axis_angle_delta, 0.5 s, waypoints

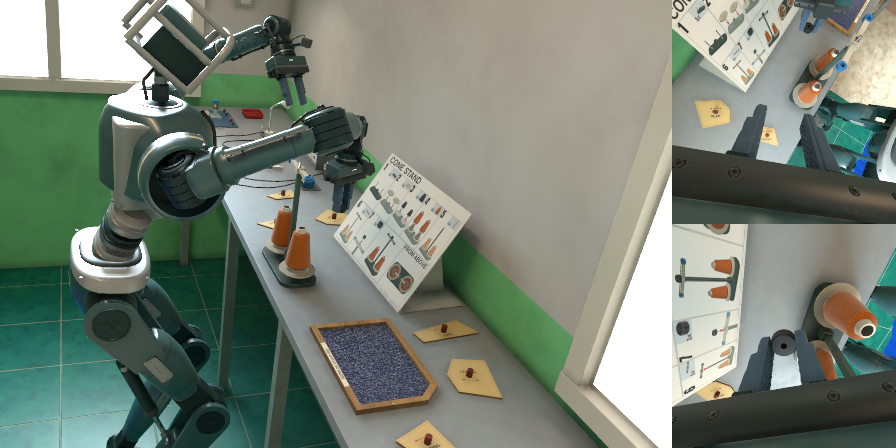R 472 -83 200, 0 0 -100, -89 -45 0, 25. L 419 192 393, 18 -54 -82, -94 -34 2, 38. Base. Camera -185 -1490 861, 38 82 -42, 92 -36 13

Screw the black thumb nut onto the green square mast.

right position: -1.0 0.6 12.7; rotation: 0.01 0.00 -1.00 15.4; gripper: 0.0
left position: 0.0 -0.1 0.0; rotation: 1.00 0.07 -0.04 0.1
base: 0.0 0.0 0.0
